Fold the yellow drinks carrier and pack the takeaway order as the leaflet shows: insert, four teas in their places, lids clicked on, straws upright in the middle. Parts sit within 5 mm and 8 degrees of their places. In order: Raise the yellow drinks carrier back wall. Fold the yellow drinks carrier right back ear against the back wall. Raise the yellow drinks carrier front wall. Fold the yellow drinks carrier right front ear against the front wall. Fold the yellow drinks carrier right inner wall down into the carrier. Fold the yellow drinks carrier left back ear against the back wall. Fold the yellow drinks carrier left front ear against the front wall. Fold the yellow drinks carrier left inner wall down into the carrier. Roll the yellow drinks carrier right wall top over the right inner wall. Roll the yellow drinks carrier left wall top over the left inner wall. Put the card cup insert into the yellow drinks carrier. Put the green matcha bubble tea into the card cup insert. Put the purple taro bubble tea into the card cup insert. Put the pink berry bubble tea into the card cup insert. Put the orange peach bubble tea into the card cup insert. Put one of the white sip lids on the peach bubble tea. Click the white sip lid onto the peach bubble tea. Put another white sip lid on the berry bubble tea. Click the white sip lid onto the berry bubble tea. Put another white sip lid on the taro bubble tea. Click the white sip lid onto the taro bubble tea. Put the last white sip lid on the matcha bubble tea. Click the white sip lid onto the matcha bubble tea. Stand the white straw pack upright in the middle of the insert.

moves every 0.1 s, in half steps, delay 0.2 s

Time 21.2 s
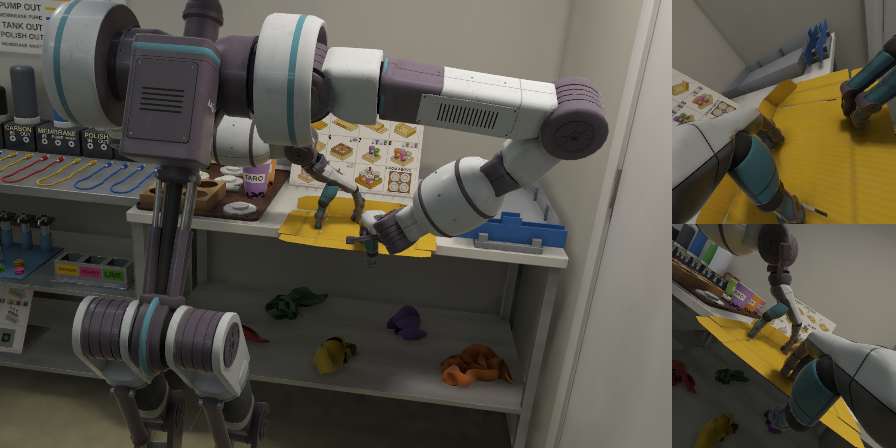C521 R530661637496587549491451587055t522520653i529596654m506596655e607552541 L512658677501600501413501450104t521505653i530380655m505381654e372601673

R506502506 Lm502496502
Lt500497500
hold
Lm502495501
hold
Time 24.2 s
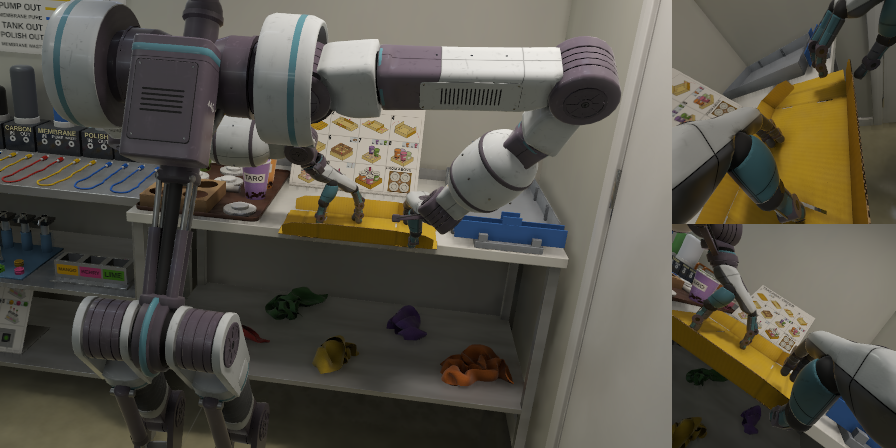C521 R559650649497586550497450586055t521520653i529596654m506596655e606535535 L511658677501600501414501450104t521504653i530380655m506378655e372601673

R453484560
R436490542 Li500502500m501500500
R426496527t501501500 Lt500492501i500506501m500503500
R425502507 Lt500485501i500510501m500505500
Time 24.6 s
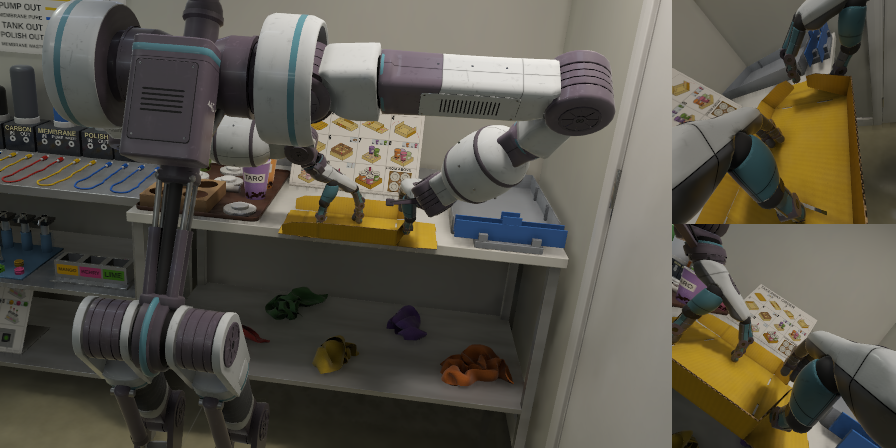C521 R554645663498587550497450587056t521519653i529596654m506596655e607542539 L512658678501600501414501450104t521504654i530380655m506379654e372601673

R434508492 Lt501484501i500509501
R460508489 Lt501486501i500507501
R484506495 Lt501488501i500504501
R499504502 Lt501493501i500501501m501504501
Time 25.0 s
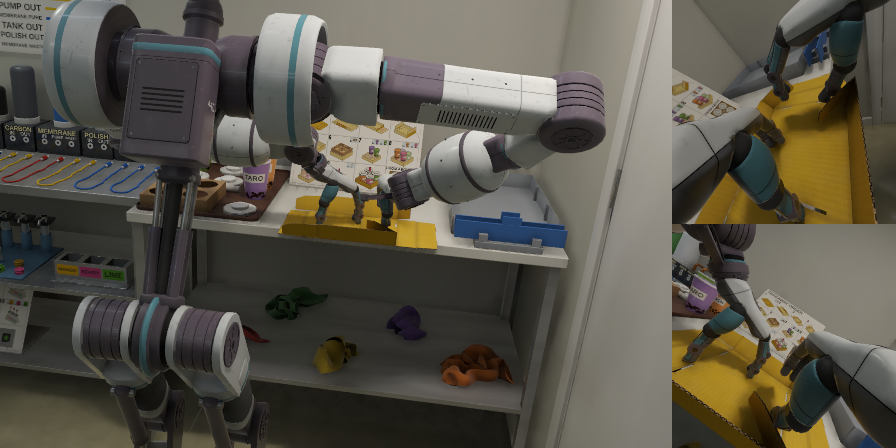C521 R540645665498587550497450587055t521520653i529596654m506596655e608551544 L512658677501600501413501450102t521504653i530384655m505378654e372601673

Lt501495501i501500500m501503501
Lt501497501i500499500m501502501
Lt501498500i500498499
Lt501499500i500497499m500501500
R501504503
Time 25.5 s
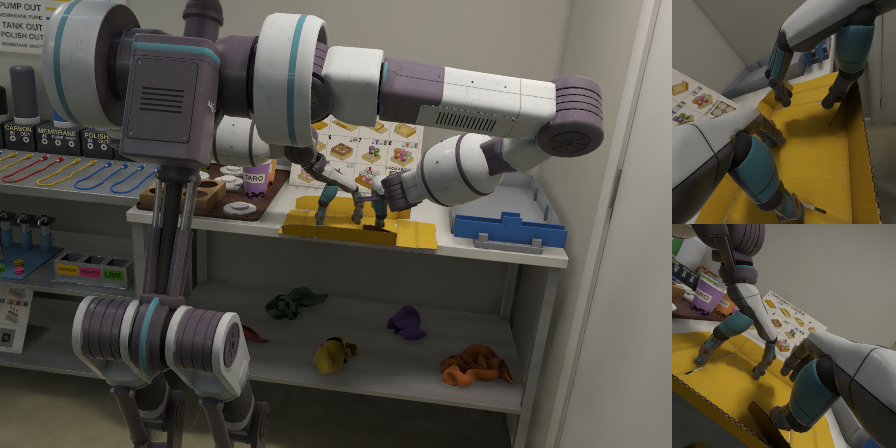C521 R537646664498587550497450587055t522520653i529596654m506596655e608552544 L512658677501600500413501450099t521502654i529385655m505380654e372601673

hold
Lt501499500i500499500
hold
hold
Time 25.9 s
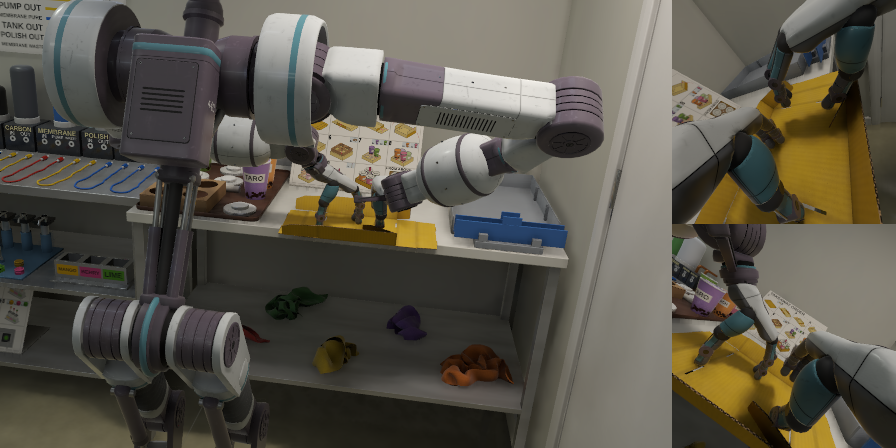C521 R537646664498587550497450587055t522520653i529596654m506596655e608552544 L512658677500600500413500450101t521503653i530382655m505380653e373601673

R547498508
R589496509t500499500 Li500499500m501500501
R608502486503500499500 Lt501500500
R595512454507502500500t500498500i501502501m500502500
R582522426512504500500
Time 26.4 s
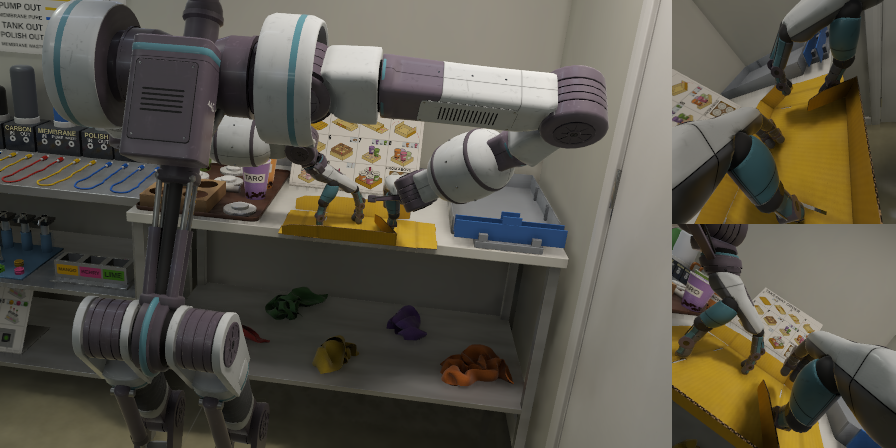C521 R548645665498587550497450586055t522520653i529596654m506596655e608547542 L512658677500600500413501450102t521503653i530381655m505380653e373601673

R566532414513506501500
R550552425513504501500m500501500
R538570448512502500500t500499500
R524570492509502501500
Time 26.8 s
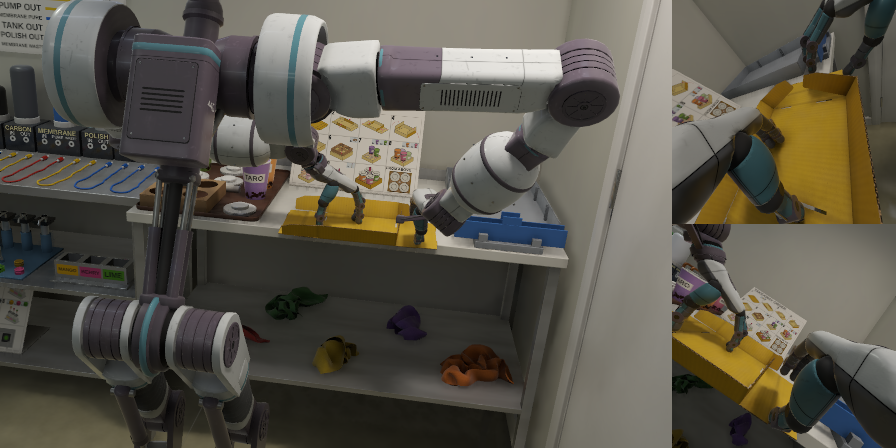C521 R564649650499582557500443582059t522519653i530598655m506598655e607536536 L512658677500600500413501450102t521503653i530381655m506380653e373601673

R516552527506502499500
R509518546
R508488543
R503462528
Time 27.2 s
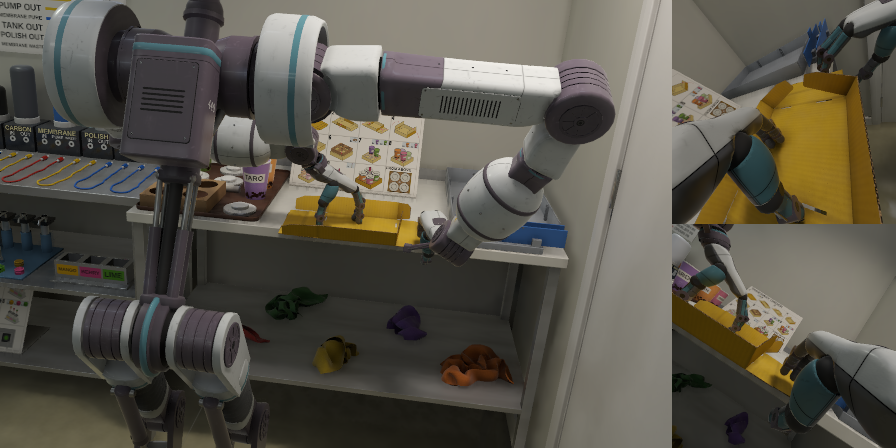C521 R569661649500578562500438578060t522518653i530598655m506598655e607544539 L512658677500600501413501450103t521504653i530381655m506381653e373601673

R497448512
R490438508e496458476
R483438513
R477440518t500501500
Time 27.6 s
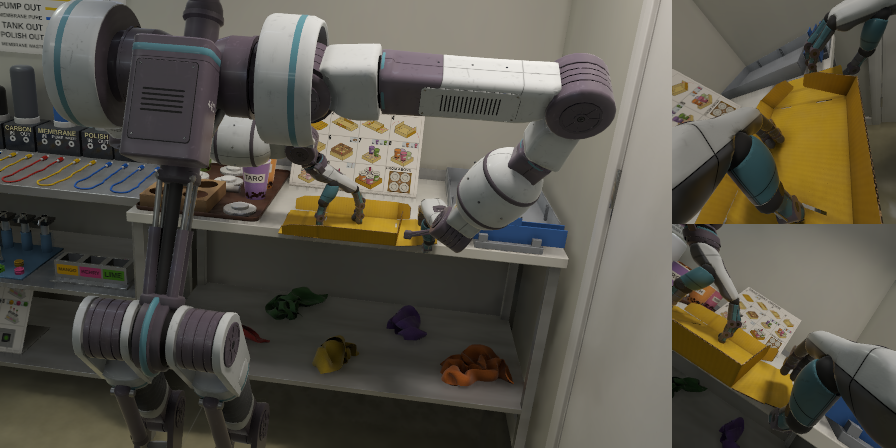C521 R569652654500579562500438579061t521517653i530598655m506598655e607542538 L512658677500600501413501450103t521504653i530381655m506381653e373601673

R470448521497500501500
R462454526493500500500t500503500
R456458529486500500500
R454468528478500501500t501503500
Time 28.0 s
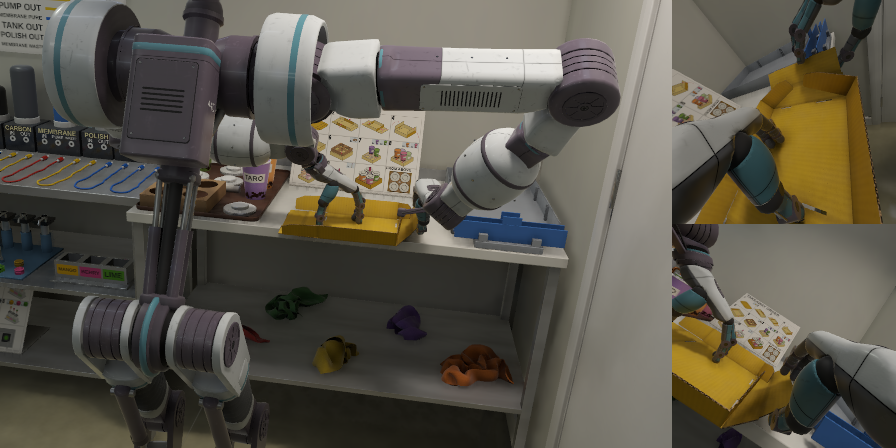C521 R563641657501579561500439579062t521516653i530598655m506598655e606536535 L512658677500600501413501450102t521504653i530381655m506380653e373601673

R453478525473500502500t501503500
R466490521471500501500
R479498515471500501500
R491504514471500501500
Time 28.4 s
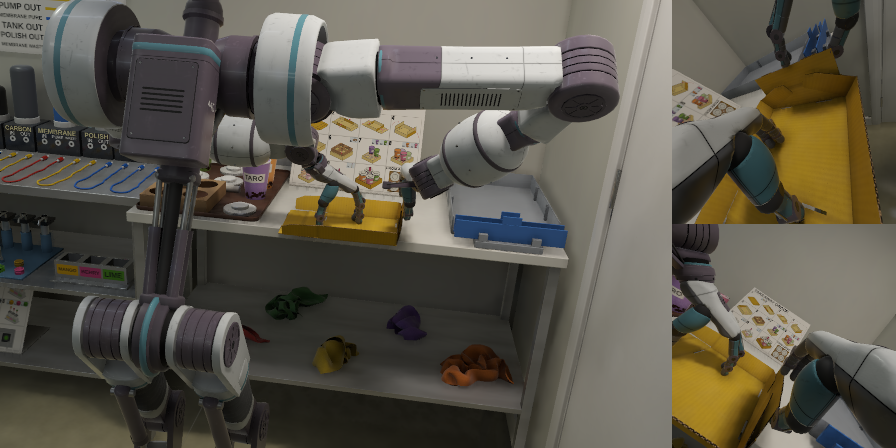C521 R554635661500588548500452588060t521518653i530598655m506598655e606534535 L512658677500600501413501450102t521504653i530381655m506380653e373601673

R498508511471496501500t502500501i500501500m500501500
R505510508478484501500i499500500
R511510505486472500500t503499500i499500499
R516506501488466500500t502498500i499501500m500501500
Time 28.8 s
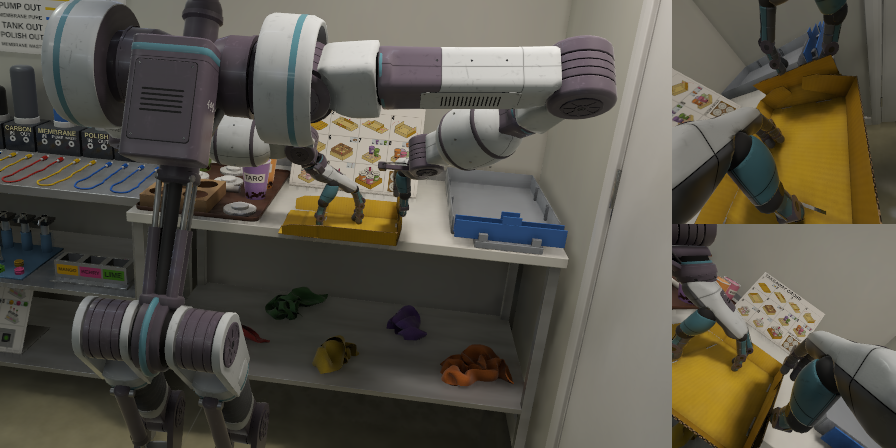C521 R552635663500595530498470595060t520519653i531599655m506599655e607534538 L512658677500600501413501450102t521503653i530381655m505380653e373601673

R516504501491466499500
R516504501493470500500t499497500i500501500m500502500
R513506501493474500500i500499500
R513506501494476498500
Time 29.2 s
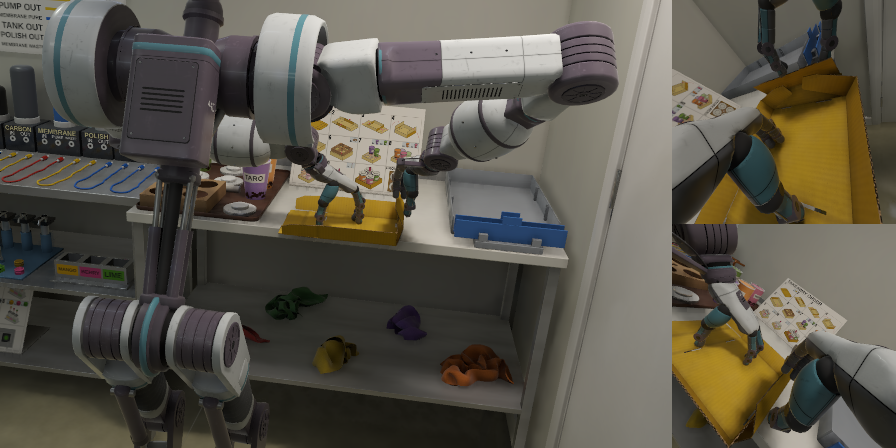C521 R553635662495597524475476594064t523517654i529602655m506600655e606528540 L512658677500600501413501450102t521503653i530381655m505380653e373601673

R513506501496476500500t499498500i500499500m500502500
R514506500496474500500i501498500
R513506501496472500500t500498500i501500500m500502500
R508508503496468500500t500497500i500502500m500503500
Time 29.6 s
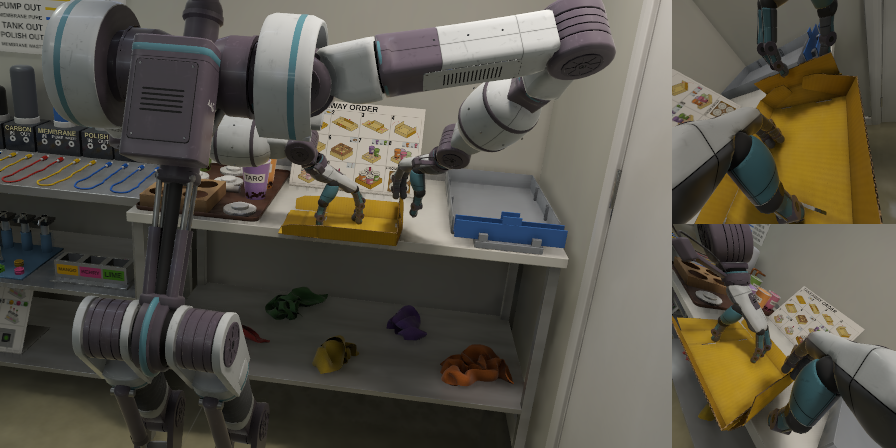C521 R555635663492598520459478589067t521515654i529602655m506602655e605518548 L512658677500600501413501450102t521503653i530381655m506380653e373601673

R504514505499466502500e486466571
R501522506504464505500t500497500i499502500m501504500e496496552
R498530506509466508500t500499500i499499500
R498538506511468512500i499497500
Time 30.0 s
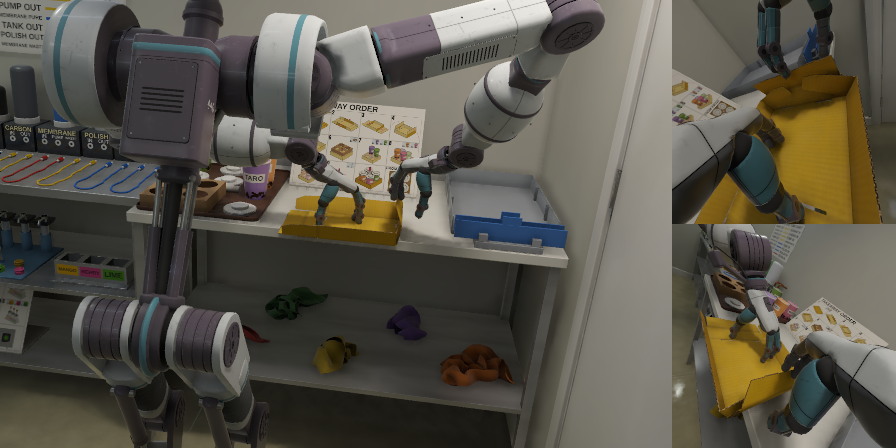C521 R555636663487598517440479577073t521512654i530607655m505603654e602508560 L512658677500600500413501450102t521503653i530381655m506380653e373601673

R497540508512470515500i499499500m501499500
R495540508509474515500t500503499i499496500
R494536510509478515500t500505499i499495500m501499500
R494530510509480513500t500505499i500494500m500498500
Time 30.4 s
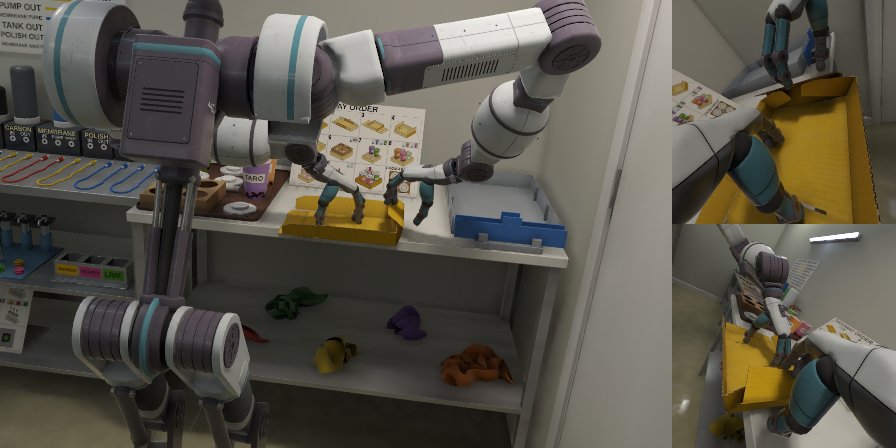C521 R553642665474594522427466559075t521511654i530610654m505604654e604518565 L512658677500600501413501450102t521504653i530381655m506380653e373601673

R495524508506484509500t500505500i500494500m500496500
R492518509503486507500t500506500i500495500m500495500
R488514511501488503500t500507500i500495500m500494500
R488512511498488499500t500507500i500495500m500494500
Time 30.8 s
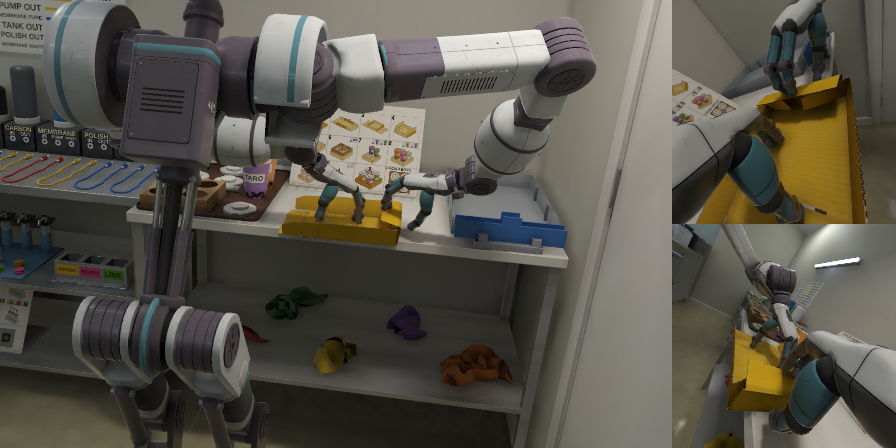C521 R551646667463590523423457547065t521517653i530604654m506602654e606529569 L512658677500600501413501450102t521504653i530381655m506380653e373601673

R486512510496488495500t500507500i500494500m500493500
R489512510494488491500t500508499i500493500m500493500
R492514509494490487500t501508499i500493500m500493500
R495518508492492483500t501508499i500493499m500493500
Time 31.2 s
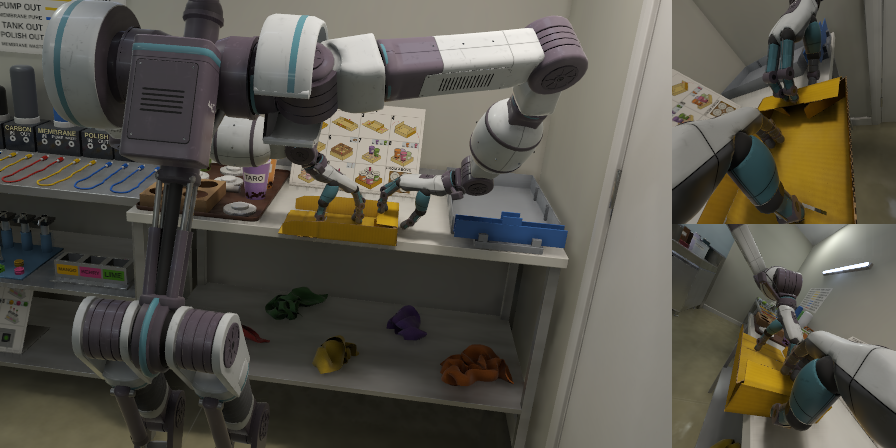C521 R548648668461590520419457540053t522525653i530598654m506598654e605529577 L512658677500600501413501450102t521504653i530381655m506380653e373601673

R497524508489492479500t500506499i500495499m500493500
R500532507487490475500t500502500i500498500m500496501
R501538506487490475500t500501500i500499501
R502540504489494479500
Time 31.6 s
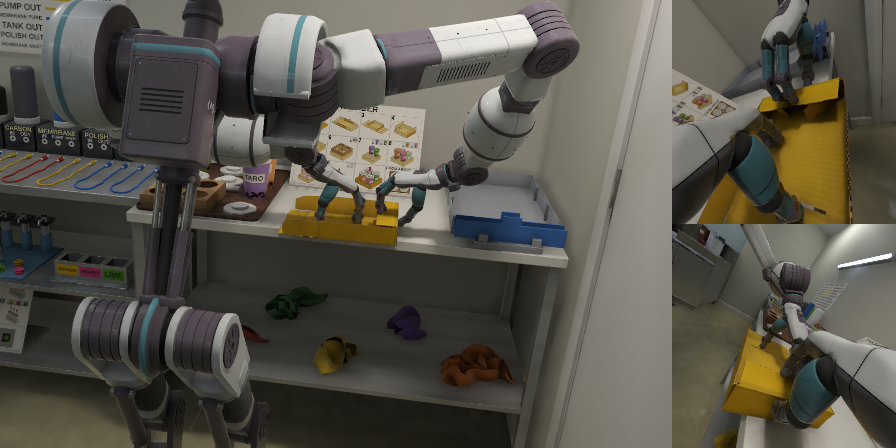C521 R546647669469594514413466535042t522529652i529592654m505592652e602523585 L512658677500600501413501450102t520503653i530381655m505380653e373601673

Rt500502500m500498502
hold
Ri501499501
R507542500494502491500m500498502
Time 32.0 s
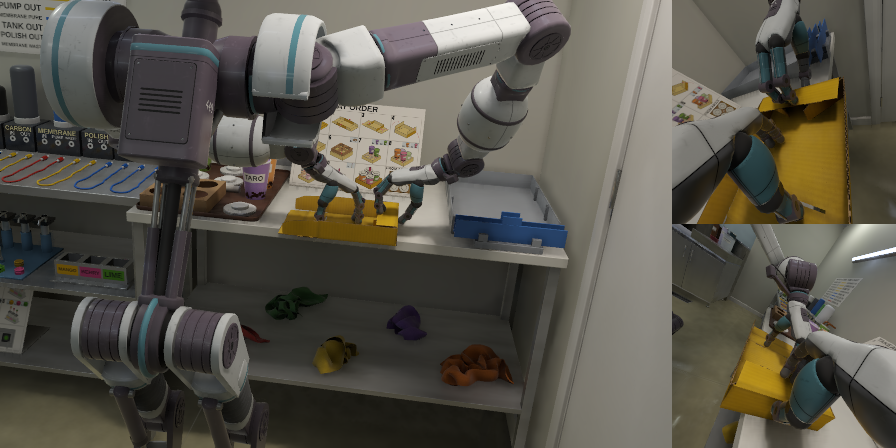C521 R546647670474596510410472532042t522528653i529591653m505590652e599517591 L511658677500600501413500450102t520502653i530381655m505379653e373601673

R508534498497508501500
R511524493502514511500
R515514491507518516500m500498502
R518502490508520517500t501503500i500499500
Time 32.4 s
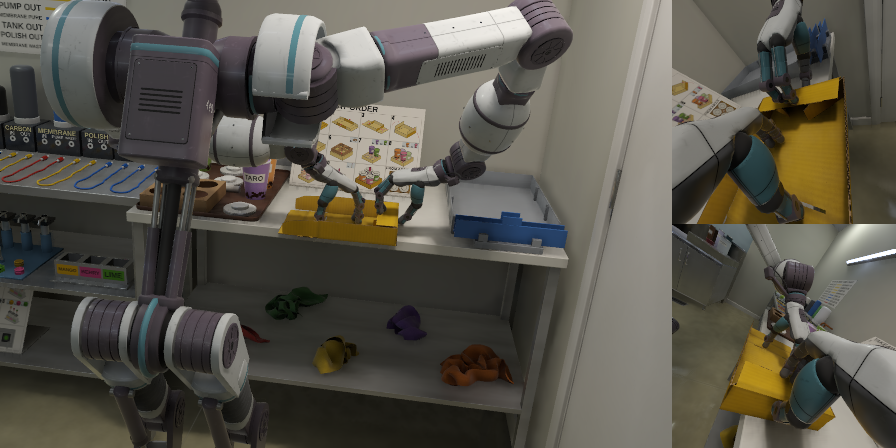C521 R546647670470595512412468534042t521528653i530591654m506590652e600519589 L511658677500600500413500450102t521502653i530381655m505379653e373601673

R523490491507520516500t501501500m500497500
R526484488506520513500t500497500i500501500m500499500
R528484489505520510500t500491500i500505500m500505500
R524490492505516508500t500495500i500501500m500502500
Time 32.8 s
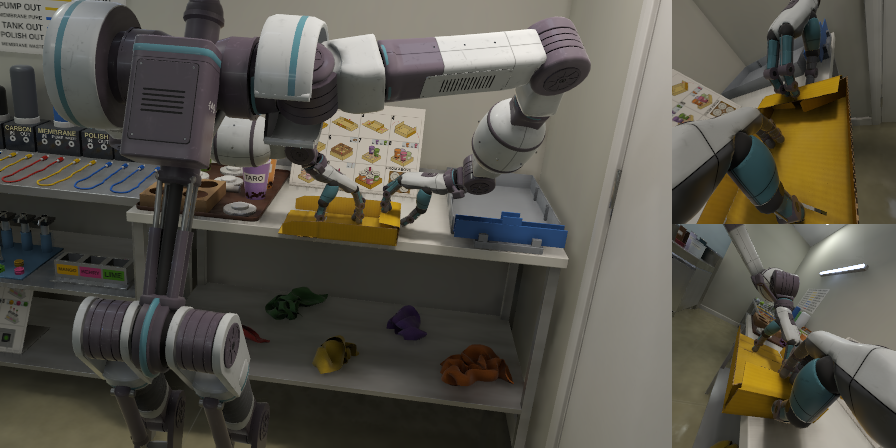C521 R549645668460589522422454542040t521530653i530590654m506589654e605529574 L512658677500600501413501450103t521504653i530381655m506381653e372601673

R515496495501510506500t500495500i500503500m500504500
R507502500499504502500
R495514504496498495500t500496500i500504500m500504500
R486524508494492491500t500499500i500502500m500501500
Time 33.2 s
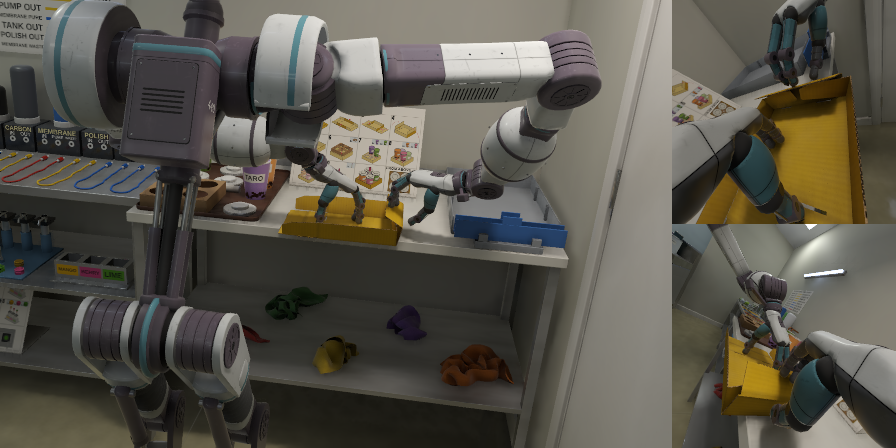C521 R553643666458586528429449548050t521523653i530594654m505593654e607534562 L512658677500600501413501450103t521504653i530381655m506380653e373601673

R479528511494486491500
R478526512495484492500t500503500m500498500
R478522512495482490500i500495500m500497500
R481518514492482486500t500504500m500495500
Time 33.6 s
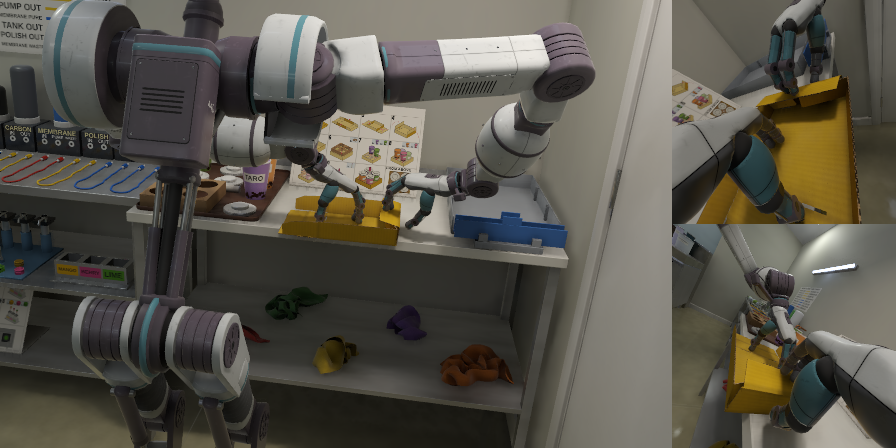C521 R550647667460589523423454545054t521521653i530597654m505595654e606531569 L512658677500600501413501450103t521504653i530381655m506380653e373601673

R487516513491484480500t500504500i500495500m500496500
R491518511489488476500i500495500m500501500
R496516510489488476500t500503500
R500516507489490479500t500503500i500496500m500502501
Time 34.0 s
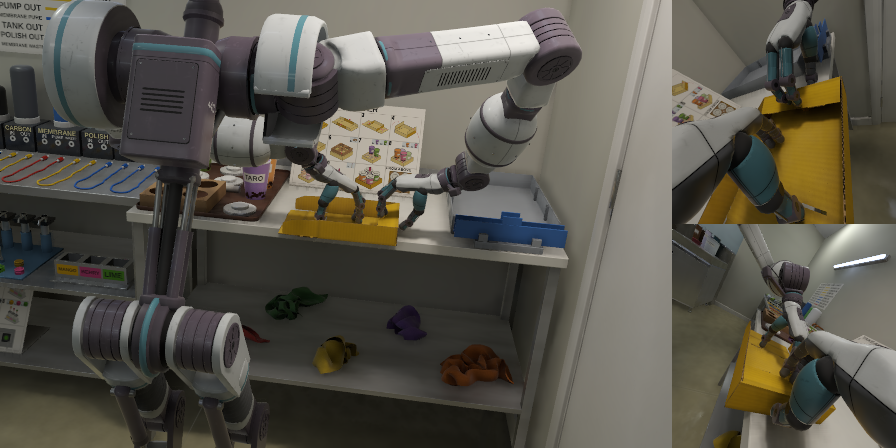C521 R547650669468594515414465537045t521526653i530591654m505590654e603526582 L512658677500600501413501450103t521504653i530381655m506380653e373601673

R502516504t500499500i500501500m500502501
R503516502494498494500t500504500i500497500m500500502
R504518500
hold
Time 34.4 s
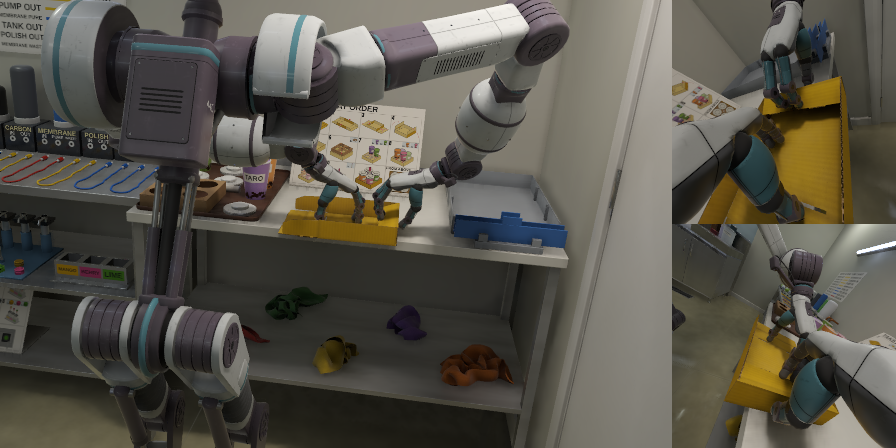C521 R546650670477597510409475533043t521527653i530589654m506593652e598518592 L511658677500600500413501450102t521503653i530381655m506380653e373601673

hold
R506508499500506507500
R508500495504512519500
R513490491507518526500t500501500i500499500m500499501
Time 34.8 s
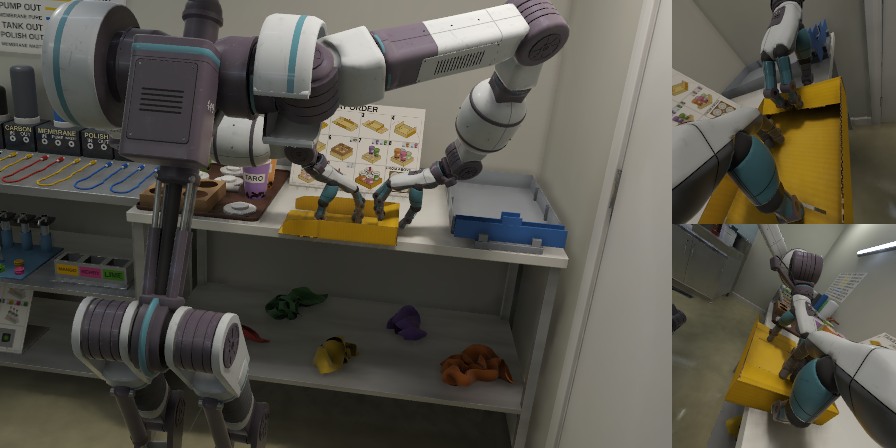C521 R546650670477597510409475533041t521529653i530588655m506593653e598518592 L512658677500600500413501450102t521503653i530381655m506380653e373601673

R515482491510518525500t501499500i500501500m500497500
R518480490511520521500t501494500i500506500m500499500
R523482491508520517500t501497500i500502500m500497500
R527484491506518513500t500495500i500505500m500501500
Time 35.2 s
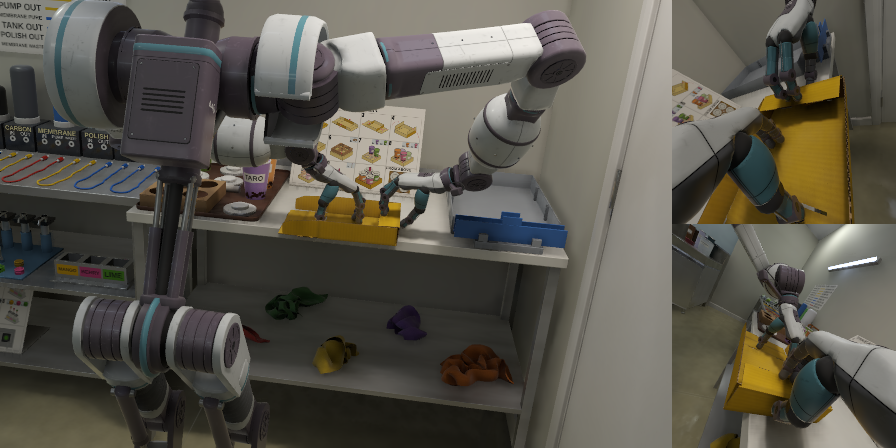C521 R548647668463591519418459540041t521528653i530588655m506592654e604526579 L512658677500600501413501450103t521504653i530381655m506381653e372601673

R524486492505516510500t500499500m501500500
R518492495t500496500i500506500m500504500
Rt500499500i499503500m500501500
R498510503498498496500t500496500i499505500m500504500
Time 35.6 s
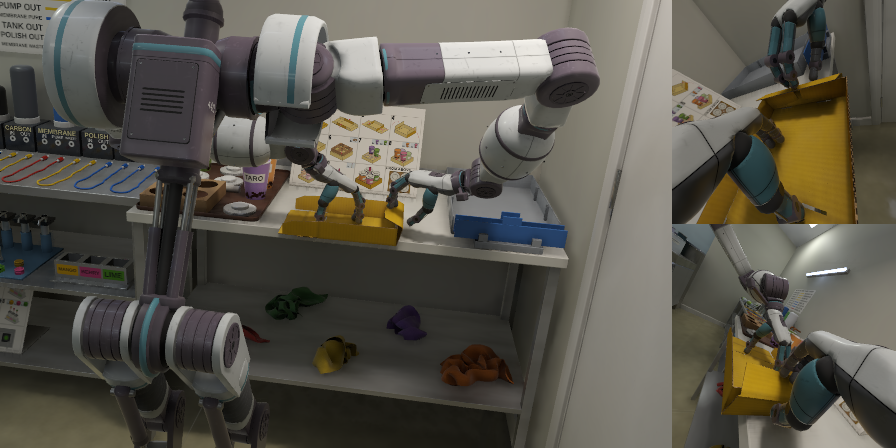C521 R553643667458587528428450548048t521524653i530593655m506592654e607533563 L512658677500600501413501450103t521504653i530381655m506381653e373601673

R486524508495494492500t500499500i500502500m500501500
R479528511494488491500
R478526512495484492500t500502500m500499500
R478520512494482491500t500503500i500495500m500497500
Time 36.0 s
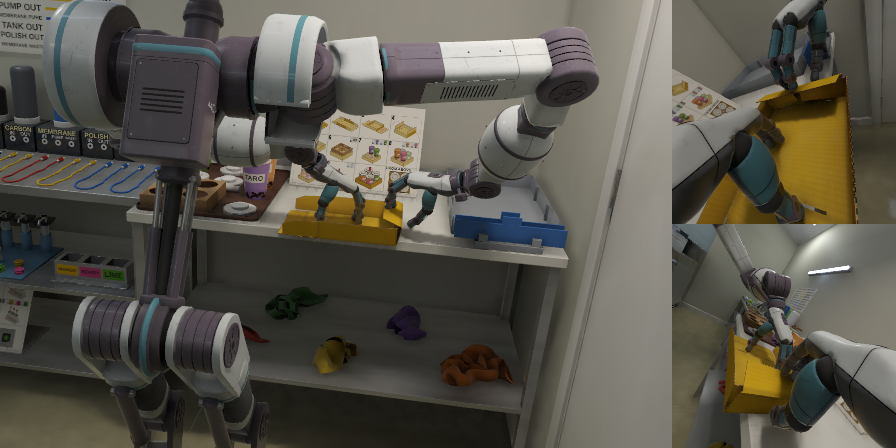C521 R552645667460588525425453547055t521521653i530598655m506595655e607533564 L512658677500600501413501450103t521504653i530381655m506380653e373601673

R480518513493484489500t500504500m500496500
R485514512492484483500t500504500i500495500m500495500
R491516511491486477500t500504500i500495500m500501500
R496514510489488476500t500504500i500495500
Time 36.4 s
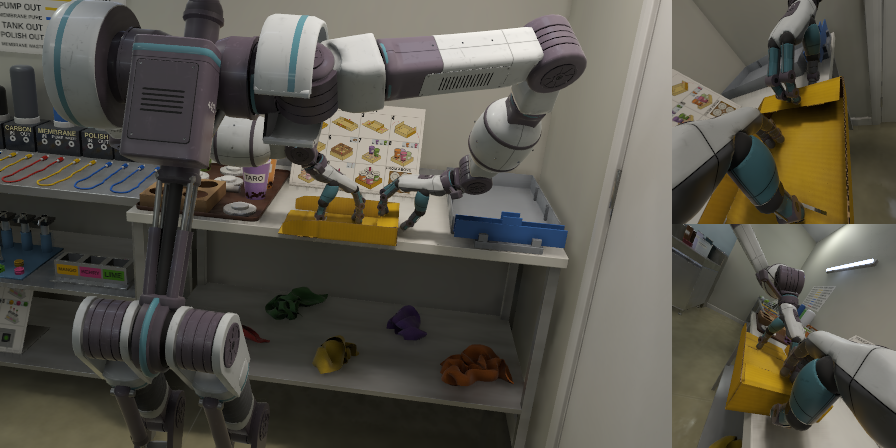C521 R548649668463591518418459540049t521524653i530594655m506593654e604528578 L512658677500600501413501450103t521504653i530381655m506380653e373601673

R499514509489490479500t500504500i500495500
R500510507492492486500t500504499i500497499m500496500
hold
hold
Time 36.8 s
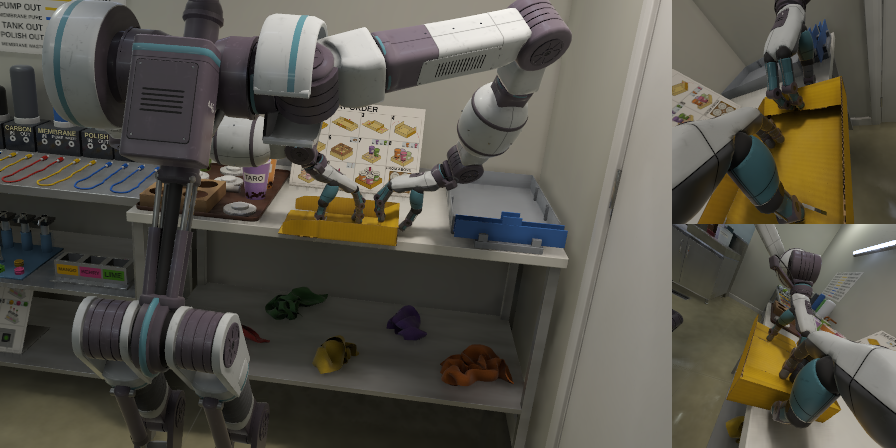C521 R547652670477597509409475534042t521529653i530588655m506594654e599520591 L512658677500600501413501450103t521504653i530381655m506380653e373601673

R502504501
hold
hold
R502508508496494491500
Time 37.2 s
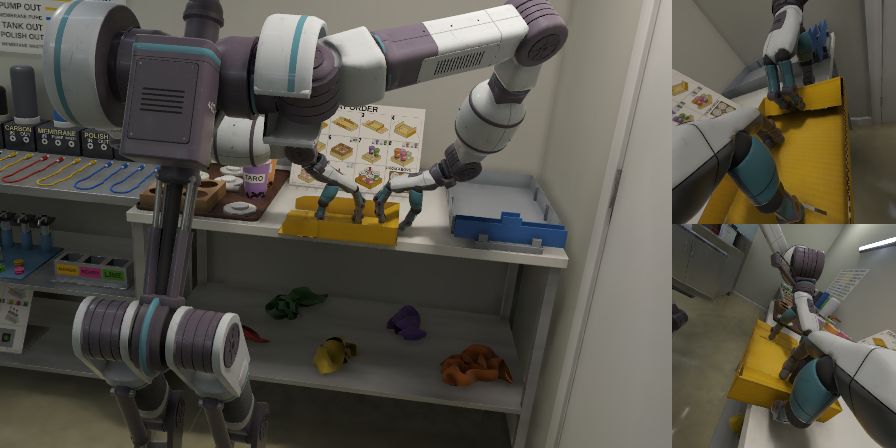C521 R547652670478597508409477533039t521530653i530587654m506591655e598518593 L512658677500600501413501450103t521504653i530381655m506380653e373601673

R503514518494488480500
R503516521493484474500
R505518518492484476500
R508518514494486480500
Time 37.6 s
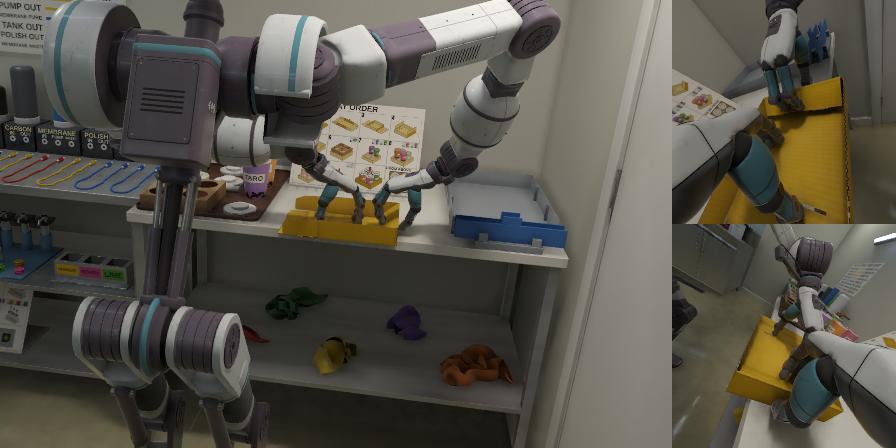C521 R547653671486599505405486528037t521531652i530587654m506590654e595515599 L512658677500600501413501450103t521504653i530381655m505380653e373601673

R509520515496488483500
R509516513t500502500i500498500m500498500
R506510509498498496500
R505504503498500499500m500498500
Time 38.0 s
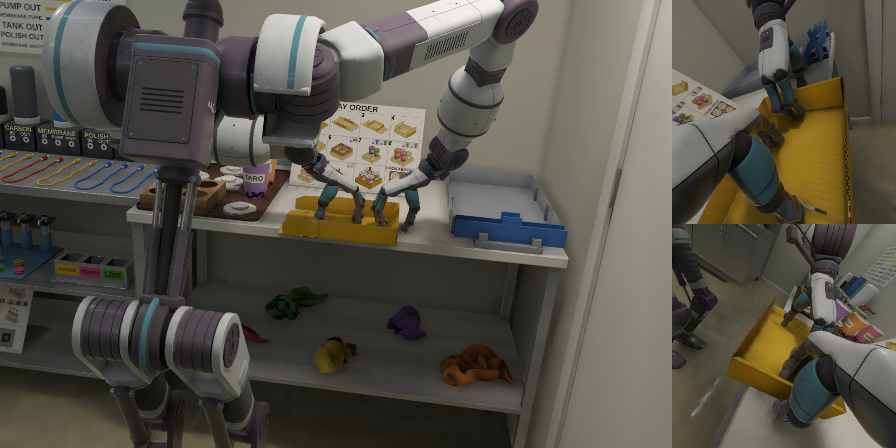C521 R549657674499600501402499520037t521531652i530587654m506590654e587510612 L512658677500600501413501450103t521504653i530381655m506380653e373601673

R506504502t500502500i500498500m500497500
R506502502i500497500
Rt500502500
R503500502t500502500i500497500m500497499
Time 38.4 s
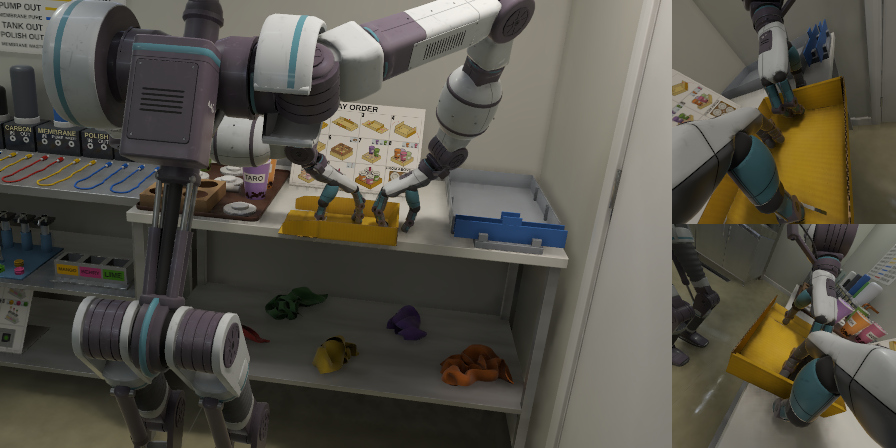C521 R549657674500600500402500519034t522533652i530587654m506589655e585509614 L512658677500600500413501450102t521504653i530381655m506380653e373601673

R503500502t500502500i500497500m500497499
R503500502t500502500
Ri500497500m500497500
Rt500502500i500497500m500497500
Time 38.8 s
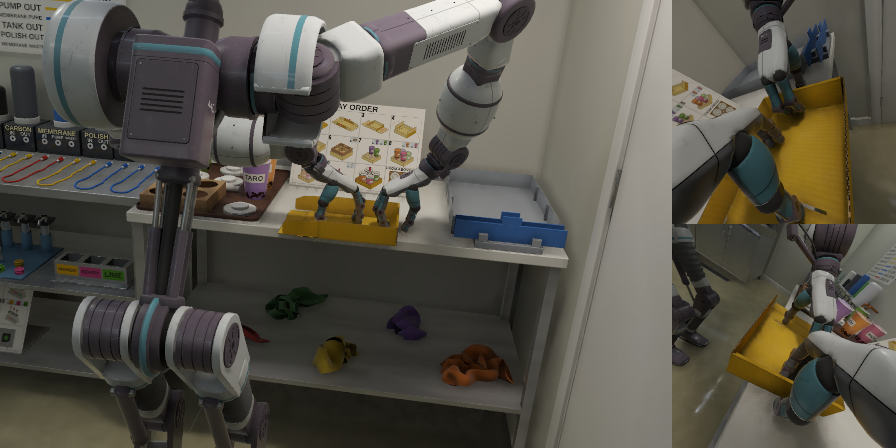C521 R550657674500600500402500519030t522535652i530585655m506587654e585509613 L512658677500600500413501450103t521504653i530381655m506380653e373601673

Ri500496499m500496500
Rt500503499i500496499m500496499
Rt500504499i500495499m500496499
Rt500504499i500495499m500496499
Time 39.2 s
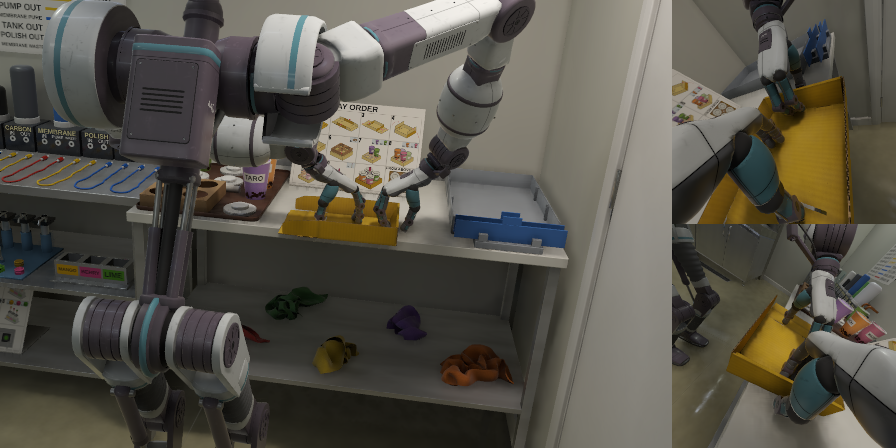C521 R550656674500600500402500519026t522537652i530582654m506585655e585509613 L512658677500600500413501450103t521504653i530381655m506380653e373601673

Rt500504499
Rt500504499i500495499m500496499
Rt500504500i500494499m500496499
Rt500504500i500494499m500495499
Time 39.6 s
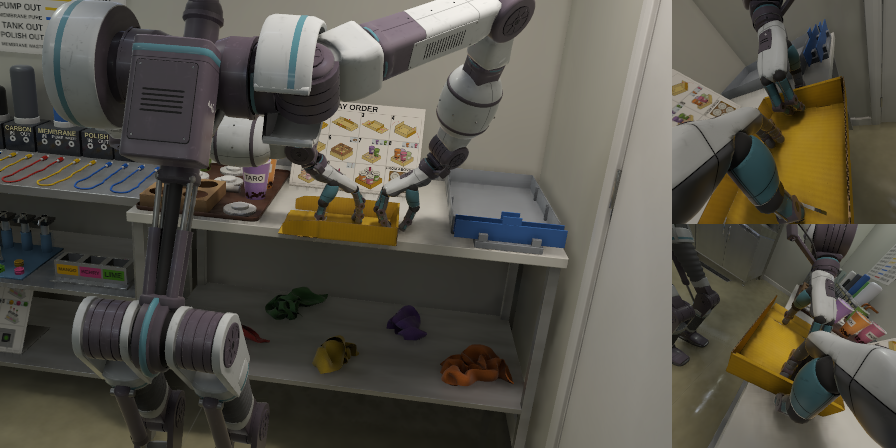C521 R550656674500600500402500519020t522542651i530581654m506583654e585509613 L512658677500600500413501450103t521504653i530381655m506380653e373601673

Rt500505499i500493498m500495499
Rt500507498i500491498m500494499
Rt501508497m500493498
Rt501509498i499491498
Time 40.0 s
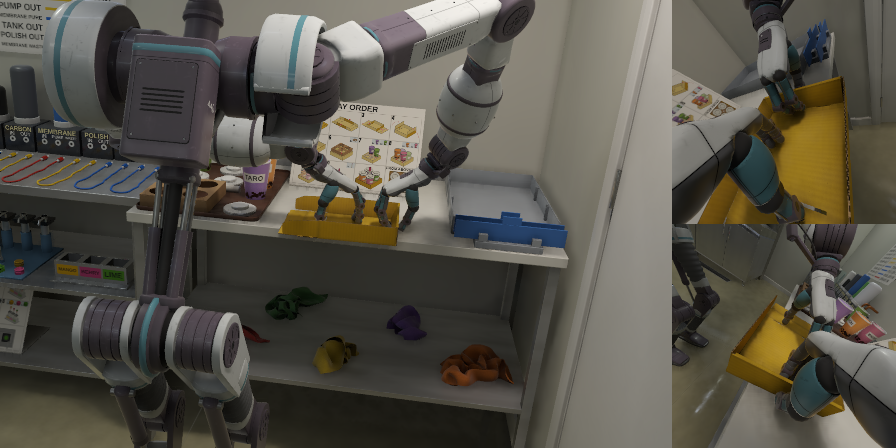C521 R550656674500600500402500519016t522544651i530579654m506582654e585509613 L512658677500600500413501450103t521504653i530381655m506380653e373601673

Rt501510497i499490497m500493498
Rt501511497
Rt501512496i500489497m500492498
Rt501513496i500488497
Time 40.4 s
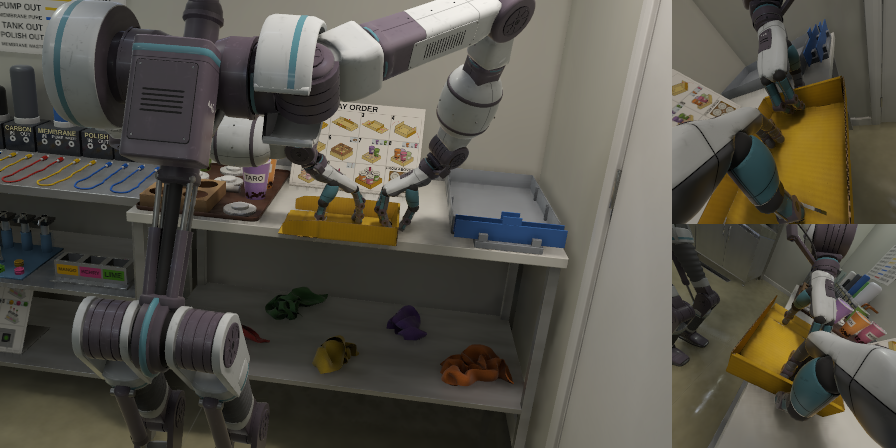C521 R550656674500600500402500519014t522544651i530578654m506580654e585509613 L512658677500600500413501450103t521504653i530381655m506380653e373601673

Rt502514495i500488496
Rt502515495i500488496m501492497
Rt502516495i499487496
Rt502517494
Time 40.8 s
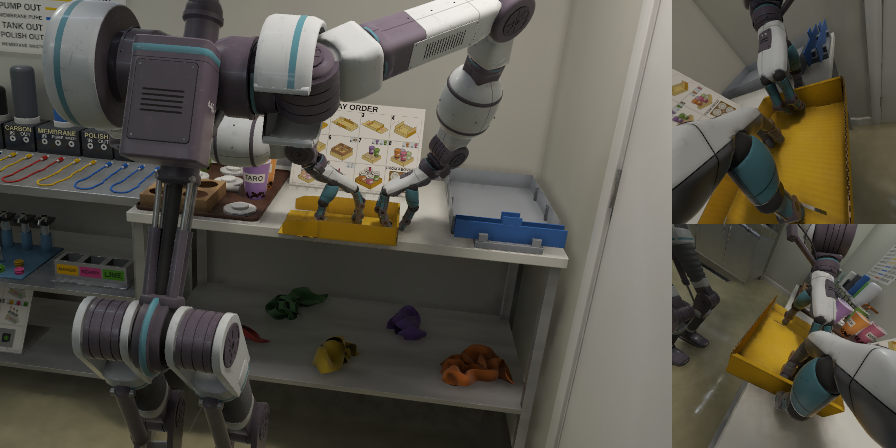C521 R550656674500600500402500519013t522544651i530577654m506579655e585509613 L512658677500600500413501450103t521504653i530381655m506380653e373601673

Rt502518494i499486496m500491497
Rt502519493i500486495m500491497
Rt502520493i500486495m500491497
Rt502521492i500486495
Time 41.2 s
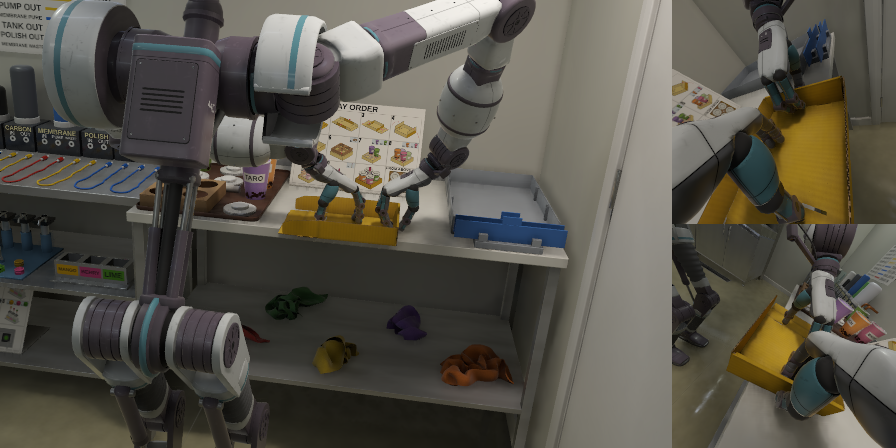C521 R550656674500600500402500519010t522546651i529574654m506577654e586509613 L512658677500600501413501450103t521504653i530381655m506380653e373601673

Rt502521492m500493497
Rt502521491i500489496
Rt503522491i500488496m500494498
R501502503t503523490i500487495
Rt503524490i499486495m501493498
